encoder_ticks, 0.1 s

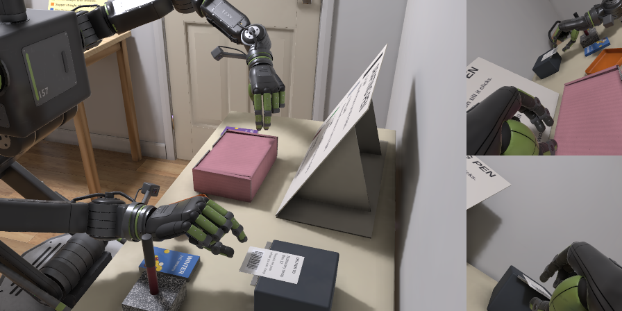R joints 62 59 -80 89 -45 -35 122, 678 -335 84, 85 1 -53, 53 2 85, 14, tips 15 27 125, 15 67 126, 6 44 74, -10 40 66, -21 39 60. L joints 112 26 -129 70 -8 33 112, 620 59 111, 14 -27 -95, -41 86 -30, 16, tips 15 -31 124, 24 -62 125, 6 -62 125, -10 -40 66, -22 -39 59. Torso joints 256. Base. Camera 858 -855 561, -28 82 -49, 95 31 -2
2757,2717,1143,3062,1537,1650,3441,14,15,27,125,15,67,126,6,44,74,-10,40,66,-21,39,60,3318,2346,584,2846,1957,2421,3323,16,15,-31,124,24,-62,125,6,-62,125,-10,-40,66,-22,-39,59,256,0,0,2048

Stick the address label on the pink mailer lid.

2729,2707,1164,3028,1461,1640,3502,14,15,27,125,15,67,126,6,44,74,-10,40,66,-21,39,60,3317,2346,584,2845,1957,2421,3323,16,15,-31,124,24,-63,125,6,-62,125,-10,-40,66,-21,-39,59,256,0,0,2048
